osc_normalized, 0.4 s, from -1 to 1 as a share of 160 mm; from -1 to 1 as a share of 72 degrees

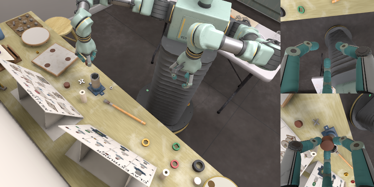R 407 -482 184, 0 0 -100, -15 99 0, 29, tips 0 -23 147, 20 11 147, -19 11 147. L 451 -1 325, 0 0 -100, 0 -100 0, 45, tips 0 30 146, 26 -15 146, -26 -15 146. Base. Camera 1035 -68 989, -55 -10 -83, -32 94 10

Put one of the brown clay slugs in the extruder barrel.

[0.156, 0.221, -0.051, 0.000, 0.000, 0.000, 0.80, 0.000, 0.000, 0.000, 0.000, 0.000, 0.000, 0.000, 0.000, 0.000, 0.002, 0.000, -0.001, 0.000, 0.000, 0.000, 0.36, 0.000, 0.000, 0.000, 0.000, 0.000, 0.000, 0.000, 0.000, 0.000, 0.000, 0.000, 0.000]
